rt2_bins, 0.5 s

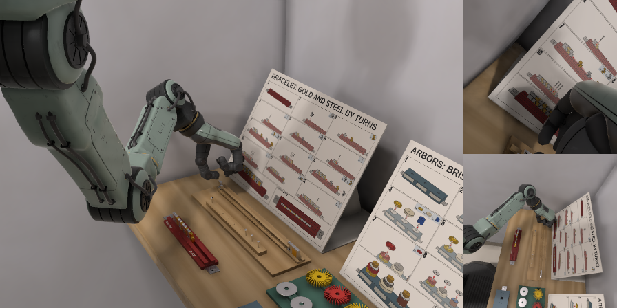R 532 432 43, 1 -15 -99, 100 -5 1, 3, tips 22 40 129, 24 73 130, 8 52 89, -13 49 80. Camera -12 -724 756, 39 80 -45, 89 -45 -2

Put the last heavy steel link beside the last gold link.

0 128 127 109 128 128 128 248 128 128 128 128 128 128 128 128 128 128 128 128
